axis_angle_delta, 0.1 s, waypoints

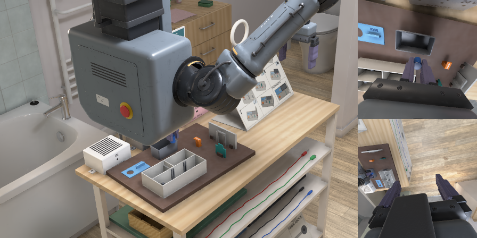R 485 -207 529, 0 0 -100, 0 -100 0, 94. L 399 277 112, 0 0 -100, 100 -9 0, 20. Base. Camera -851 -981 1203, 62 61 -50, 67 -74 -6

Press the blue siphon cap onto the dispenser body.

right position: 0.0 0.0 0.0
left position: -3.1 -1.4 0.0; rotation: -0.04 0.31 0.95 0.8; gripper: 0.0
base: 0.0 0.0 0.0
